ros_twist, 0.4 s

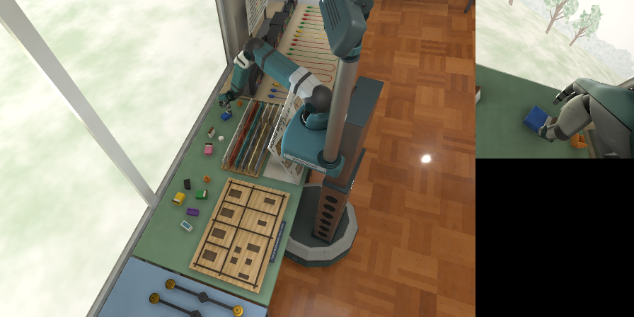R 653 -129 847, 2 7 -100, 94 -34 0, 36, tips 15 12 125, 15 82 126, 6 44 74. Base. Camera -209 873 2203, 37 -44 -82, -86 -50 -12

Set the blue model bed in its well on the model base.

twist: {linear: {x: -0.001, y: -0.004, z: -0.005}, angular: {x: 0.00, y: 0.01, z: -0.01}}
gripper: {position: 0.036}
thumb: {thumb_x: 0.000, thumb_y: 0.000, thumb_z: 0.000}
index: {index_x: 0.000, index_y: 0.000, index_z: 0.000}
middle: {middle_x: 0.000, middle_y: 0.000, middle_z: 0.000}
cmd_vel: {linear: {x: 0.000, y: 0.000}, angular: {z: 0.000}}
